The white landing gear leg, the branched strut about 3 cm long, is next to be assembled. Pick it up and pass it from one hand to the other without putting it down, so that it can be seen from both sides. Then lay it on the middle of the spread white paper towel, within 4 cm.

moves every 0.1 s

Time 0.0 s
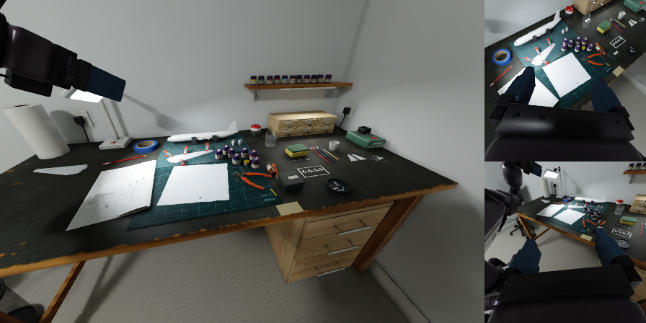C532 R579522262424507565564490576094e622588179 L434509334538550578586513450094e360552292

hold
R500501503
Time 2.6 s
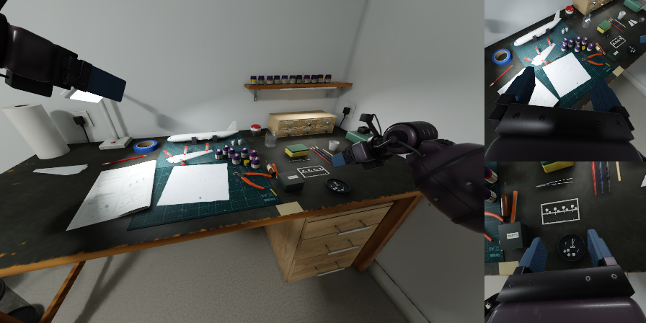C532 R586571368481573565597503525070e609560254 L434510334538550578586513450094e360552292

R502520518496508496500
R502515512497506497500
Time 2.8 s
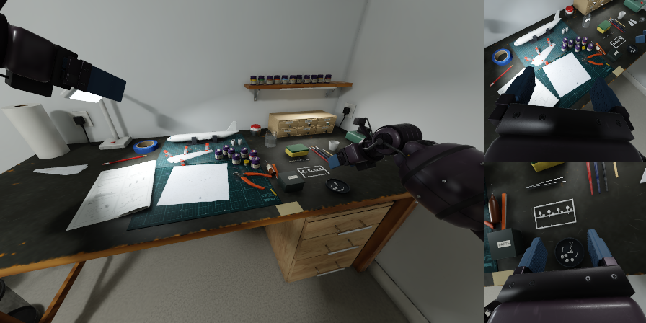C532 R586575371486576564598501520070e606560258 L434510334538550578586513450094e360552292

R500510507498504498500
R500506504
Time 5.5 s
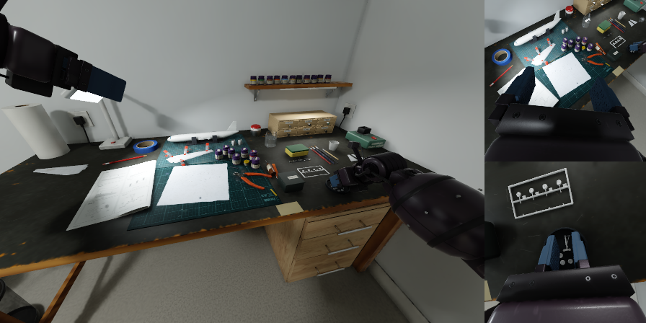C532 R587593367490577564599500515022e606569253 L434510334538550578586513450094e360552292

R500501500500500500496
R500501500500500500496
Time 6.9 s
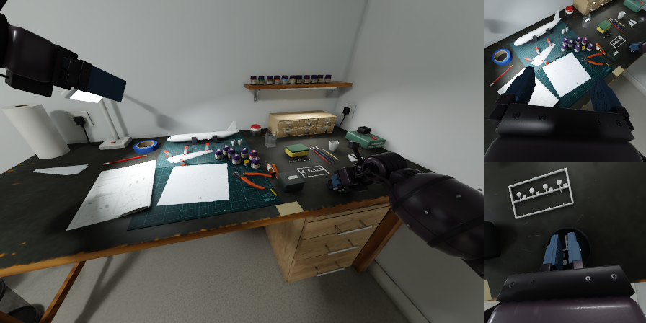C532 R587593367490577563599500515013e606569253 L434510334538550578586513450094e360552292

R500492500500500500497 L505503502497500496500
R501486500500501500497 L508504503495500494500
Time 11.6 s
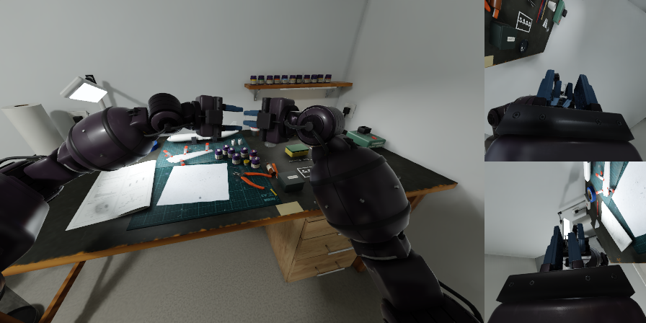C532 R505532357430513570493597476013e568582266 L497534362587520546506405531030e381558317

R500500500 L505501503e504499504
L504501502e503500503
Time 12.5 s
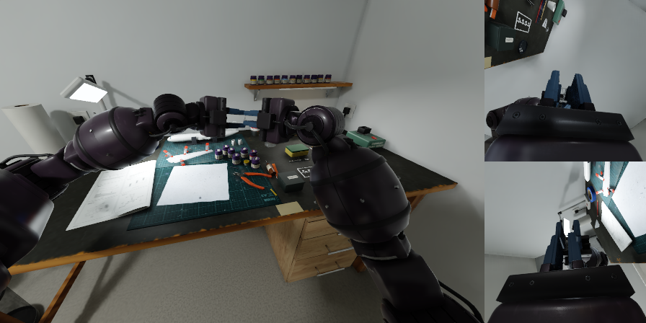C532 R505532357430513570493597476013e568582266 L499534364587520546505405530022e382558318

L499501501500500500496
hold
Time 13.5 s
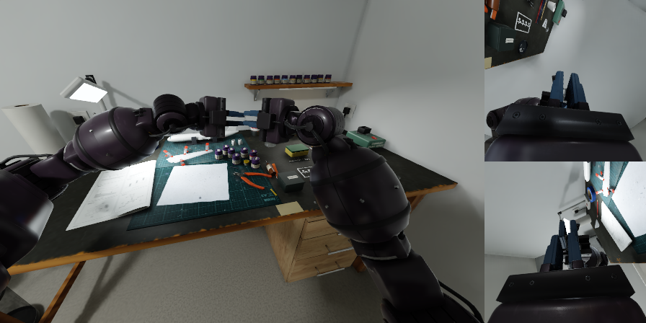C532 R505532357430513570493597476013e568582266 L499535364587520546505405530011e382558318

hold
hold
hold
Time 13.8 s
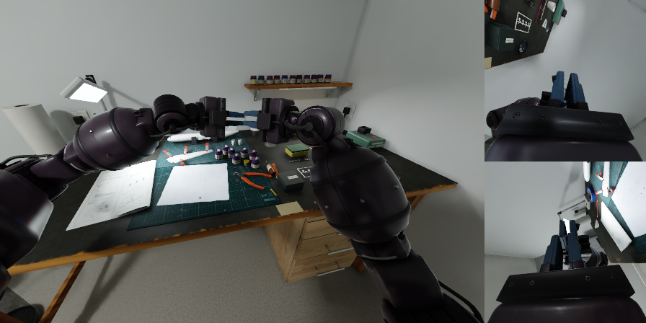C532 R505532357430513570494597476013e568582266 L499535364587519546505405530009e382558318

R500499500501500501500 L500500499
hold
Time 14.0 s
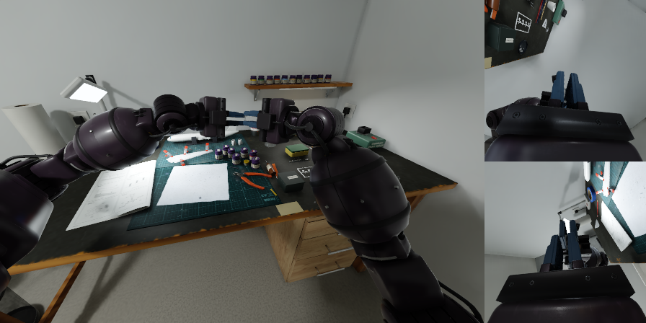C532 R505532357429512570493597476013e568582266 L499535364587520546505405531009e382558318

hold
hold
R500500501500500500523
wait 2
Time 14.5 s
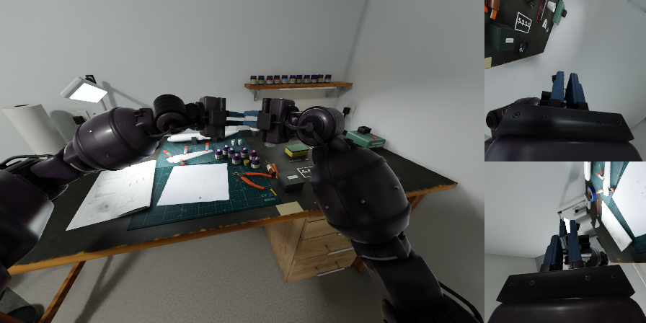C532 R505532357429512570493597476013e568582266 L499535364587520546505405531009e382558318

hold
hold
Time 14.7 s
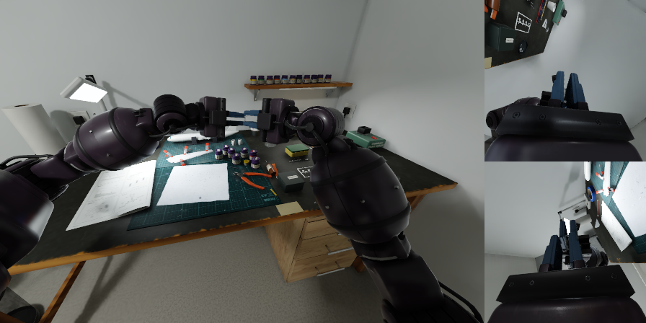C532 R505532357429512570493597476022e568582266 L499535364587520546505405531009e382558318

L500500500
hold
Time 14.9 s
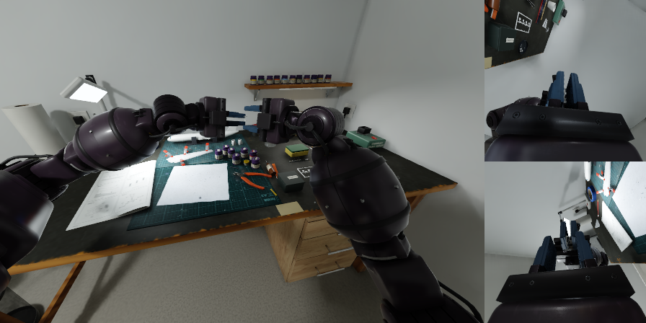C532 R505532357429512570493597476036e568582266 L499535364587520546505405530009e382558318

hold
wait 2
R502499498
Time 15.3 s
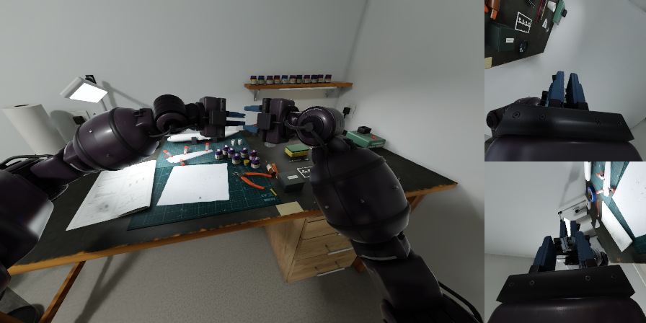C532 R505532357429512570493597476036e568582266 L499535364587520546505405530009e382558318

R504499495 L498500499
R509498491 L496499498
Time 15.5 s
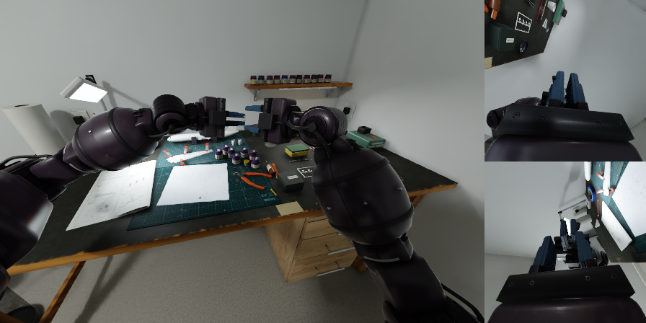C532 R505532356429512570493597476036e568583266 L498535364587520546505405530009e382558317

R513498487 L494500497500500501500
R519497483 L492502498501500504500
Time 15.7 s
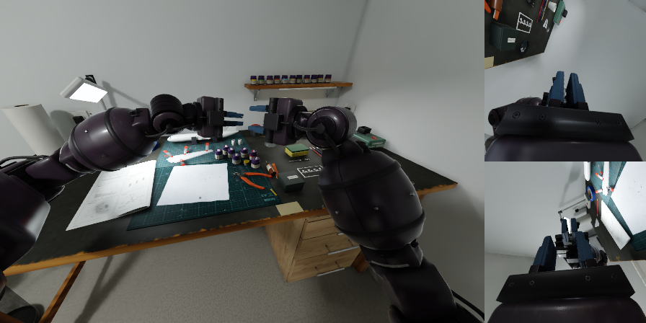C532 R509531353430512570493597476036e570584265 L497535363586521546506405530009e381558317

R523497480500500500540 L490505498502501506500
R527496479500500500540 L488508498503502510500
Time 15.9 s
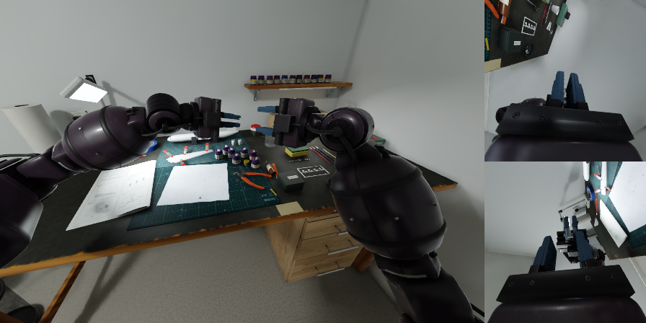C532 R514530348430512570493597476036e574585262 L495536362586524545512405529009e379556315

R530495479500500500540 L487511499504502513500
R533495482500500500540 L487514500505502516500e489476495
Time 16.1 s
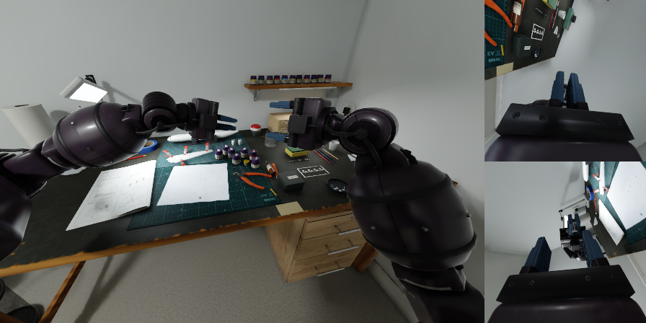C532 R519530345430512570493597476056e578587260 L493538362584529545519405526009e376552314

R533495484500500500538 L486516501506503517500e488477494
R529496488 L485516501506503518500
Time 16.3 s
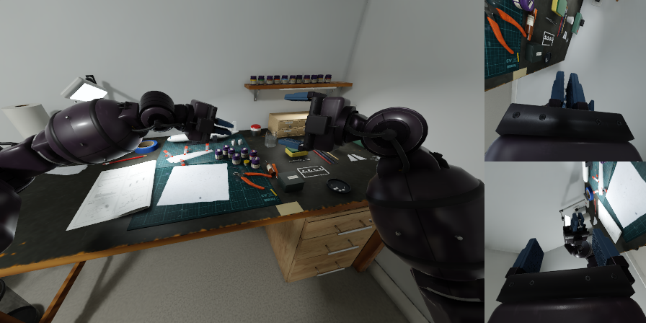C532 R527528341430512570493597476092e582587257 L489542362580540544534408521009e374548313

R524497491 L485517501506503518500
R517497494 L485516501506503518500
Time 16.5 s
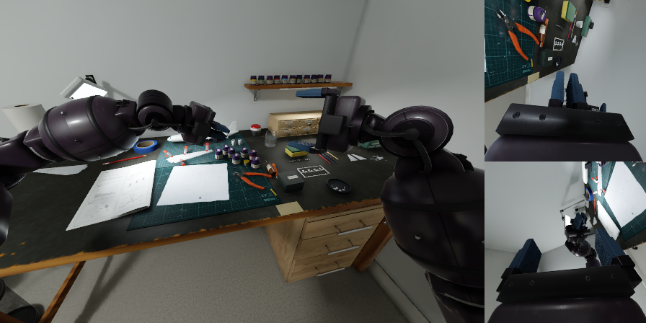C532 R532528339430512570493597476094e586587255 L486545362576548545546413516009e372544312

R511498496 L485516501506503518500
R505499498 L485516501506503518500
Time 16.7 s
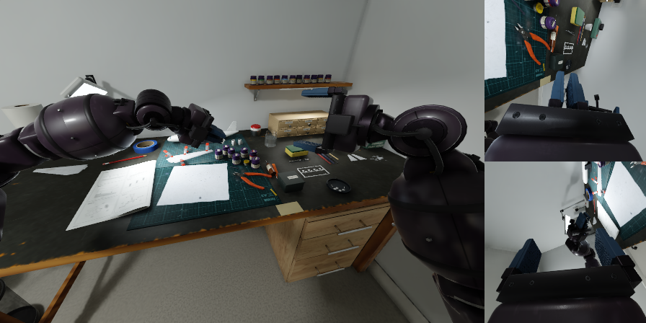C532 R533527339430512570493597476094e587587254 L483548362570555545557418512009e372542311

L485517501506503518500
L484517501505503518500
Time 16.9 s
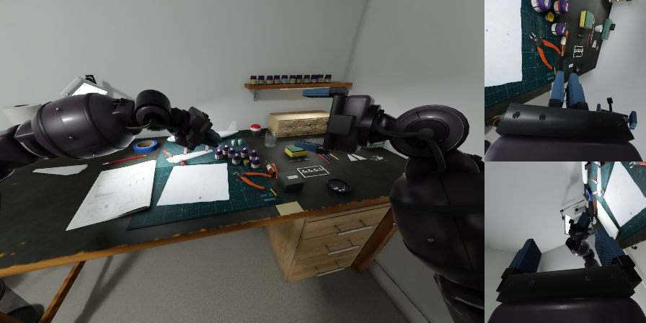C532 R534527339430512570493597476094e588587254 L480552362564562546567426507009e371540311

L483517501505502518500
L482517502505502518500
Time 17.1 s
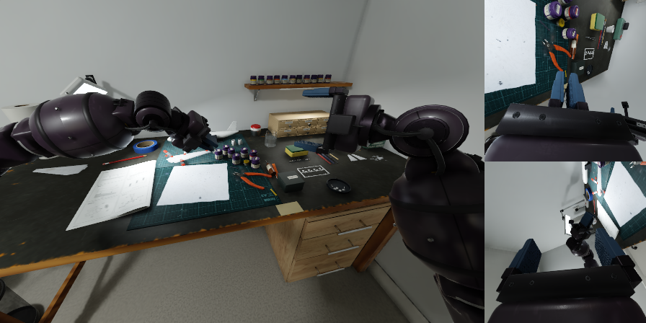C532 R534527339430512570493597476094e587587254 L476555363556568547576435503009e370538310

L482518502505503519500
L482518502505503519500
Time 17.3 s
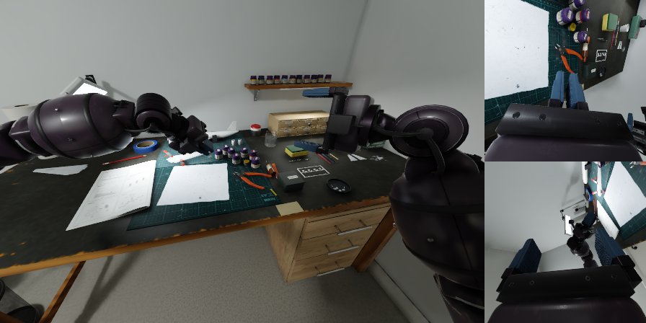C532 R534527339430512570493597476094e588587254 L472559363548573548584446499009e370537310

L481517501505503518500
L481517501504502518500
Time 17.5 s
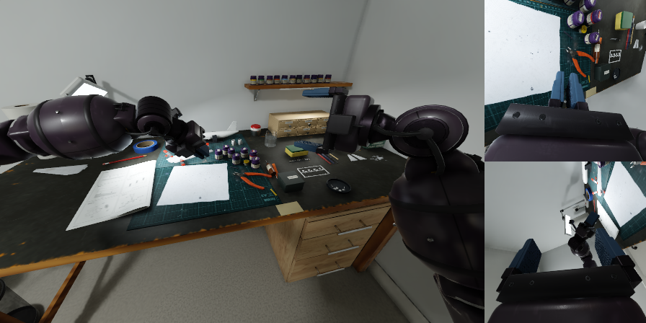C532 R534527339430512570493597476094e587587254 L468562363539577550590457496009e370535310

L481517501504502518500
L482518501505503518500
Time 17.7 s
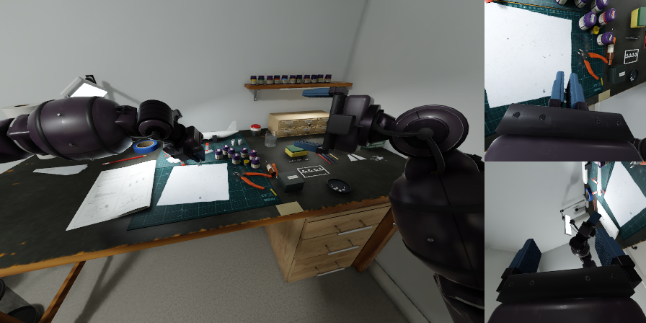C532 R534527339430512570493597476094e587587254 L465566363530580551595469494009e370533310

L482519501505503517500e500489500
L483520501504502516500
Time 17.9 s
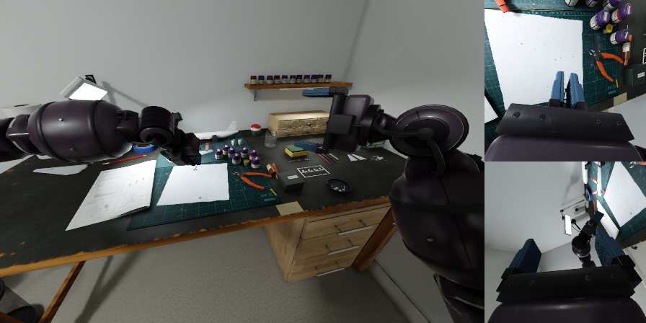C532 R533527339430512570493597476094e587587254 L461570364521582554598481491009e369531309

L485519501504502515500
L487517501503502512500
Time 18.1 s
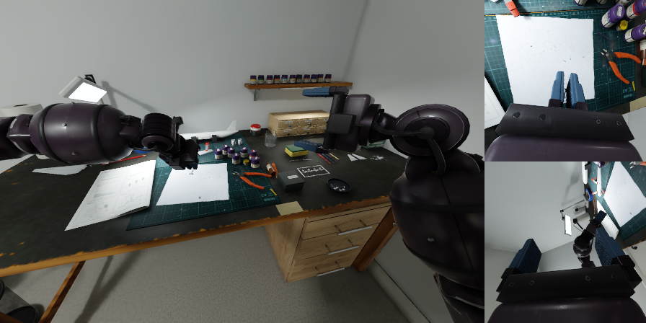C532 R533527339430512570493597476094e587587254 L458573364514582556599491489009e370529309

L490515500502501510500
L493511500501501507500
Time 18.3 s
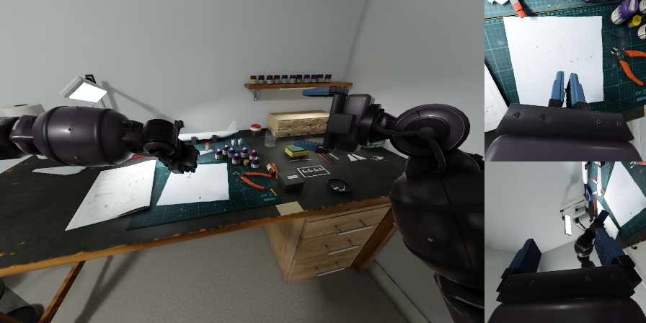C532 R533527339430512570493597476094e588587254 L456576364510582556599496488009e370528310

L496507500501501504500
R500500500
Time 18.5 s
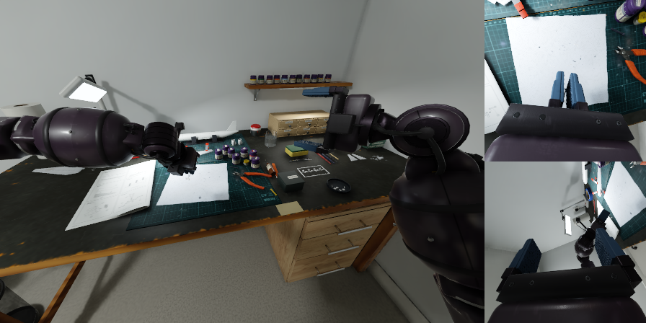C532 R533527339430512570493597476094e587587254 L455577364507582557599500487009e370528310

hold
hold
L500500500
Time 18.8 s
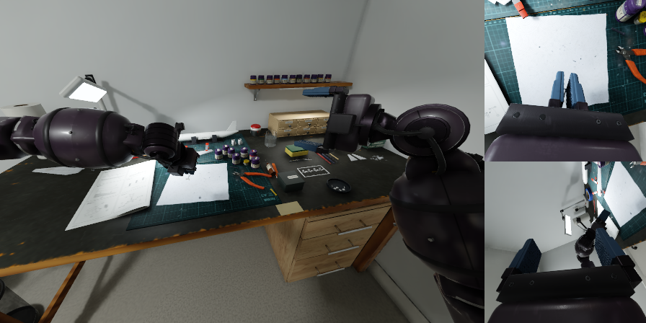C532 R533527339430512570493597476094e587587254 L455577364507582557599500487009e370528310

hold
hold
L500502502
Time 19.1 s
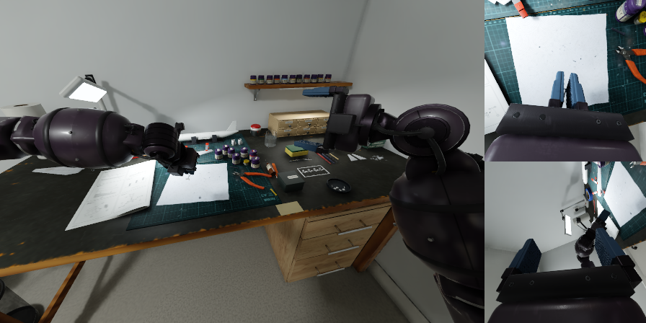C532 R533527339430512570493597476094e587587254 L455578364507582557599500487009e370528310

L499505506
L499509511
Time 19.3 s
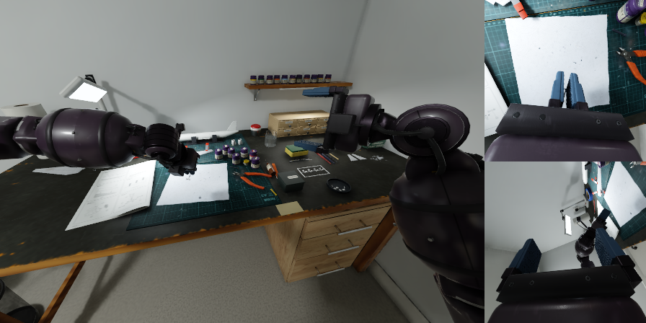C532 R533527339430512570493597476094e587587254 L455579365508582557599500487009e371527310

L499512514
L499514517
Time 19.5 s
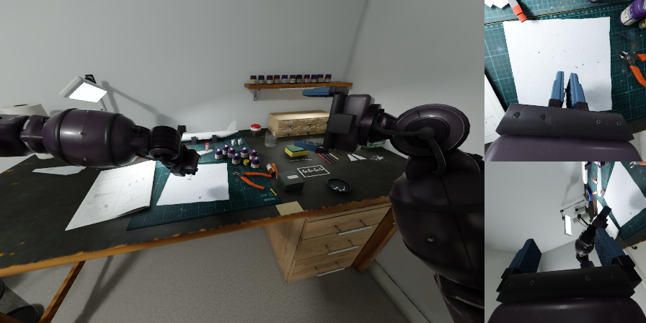C532 R533527339430512570493597476094e587587254 L455581368507582557599500487009e372526312

L498514518e510485509
L498515518e512483510
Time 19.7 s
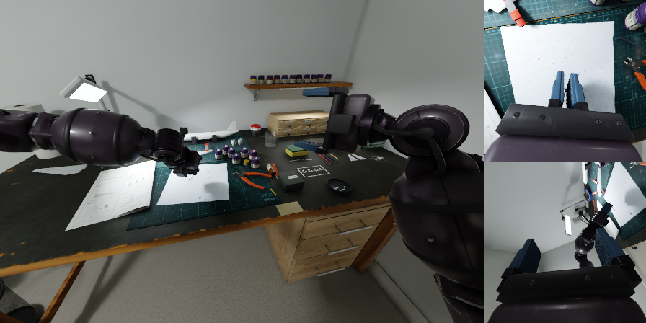C532 R534527339430512570493597476094e588587254 L455585372507582557599500487009e374524313

L498515516
L498514513
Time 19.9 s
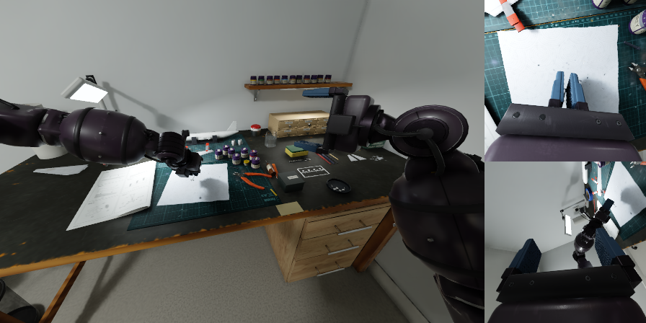C532 R534527339430512570493597476094e587587254 L454588376507582557599500487009e376520316

L499512511
L500509506
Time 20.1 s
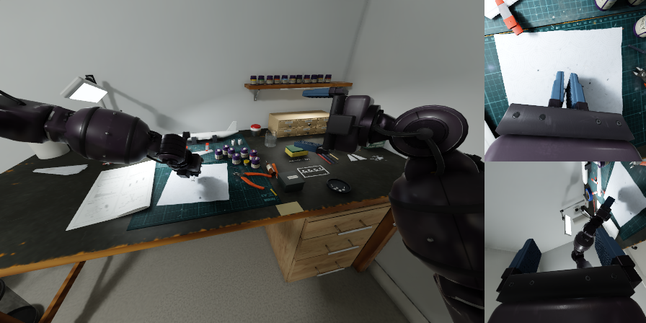C532 R534527339430512570493597476094e588587254 L454590378508582557599500487009e379517317

L500508503
L499506501
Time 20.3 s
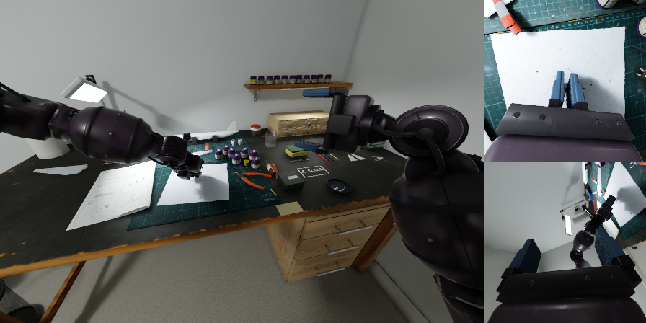C532 R534527339430512570493597476094e587587254 L454592378508582557599500487009e381515318

L500503501
L500502500
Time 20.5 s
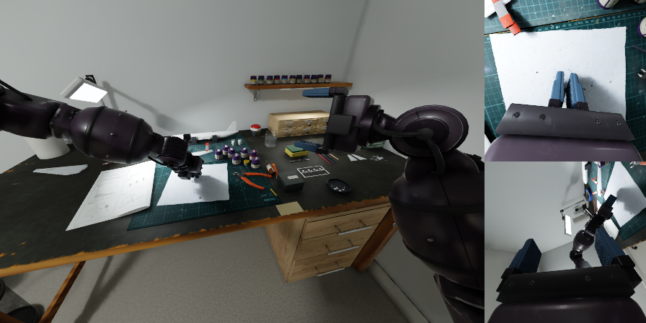C532 R534527339430512570493597476094e588587254 L454592378508582557599500487009e381514319

hold
hold
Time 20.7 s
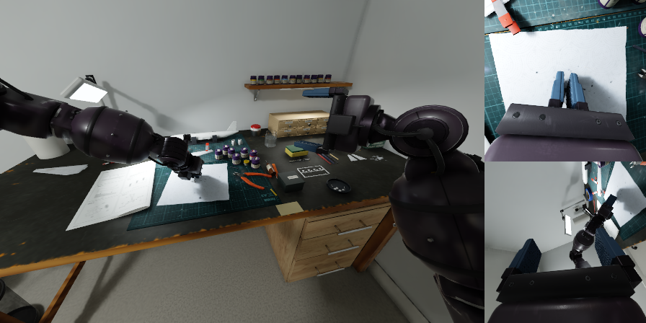C532 R534527339430512570493597476094e587587254 L454592378508582557599500487009e382513319

L500500500
L500500500500500500515
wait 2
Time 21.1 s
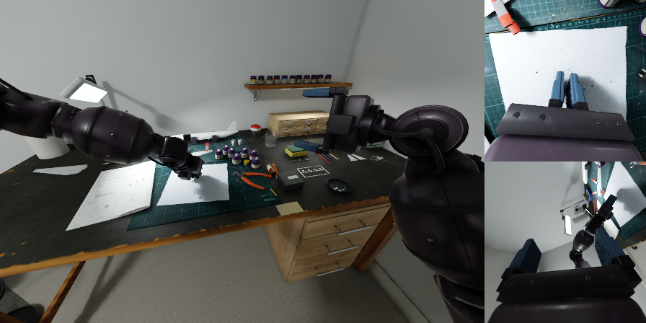C532 R534527339430512570493597476094e587587254 L454592378508582557599500487009e382514319

hold
hold
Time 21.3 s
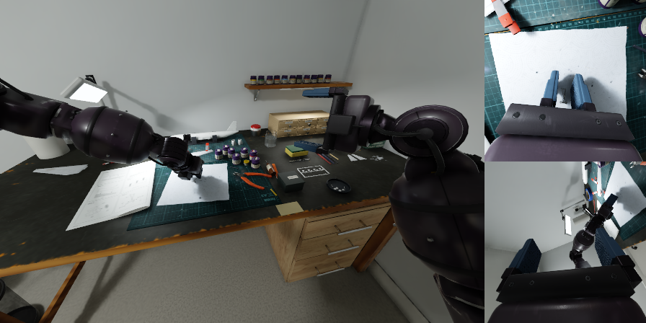C532 R534527339430512570493597476094e587587254 L454592378508582557599500487024e382514319

hold
hold
L500498500
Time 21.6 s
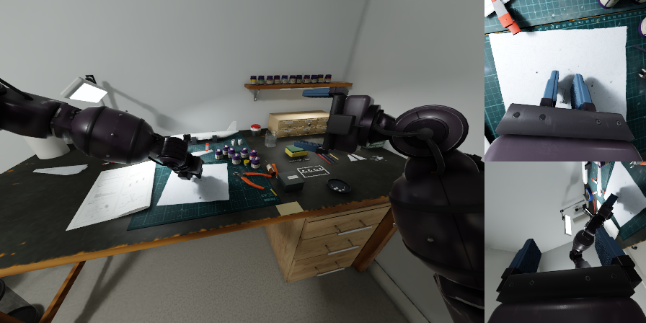C532 R534527339430512570493597476094e588587254 L454592378508582557599500487024e382513319

L500495499
L500491498
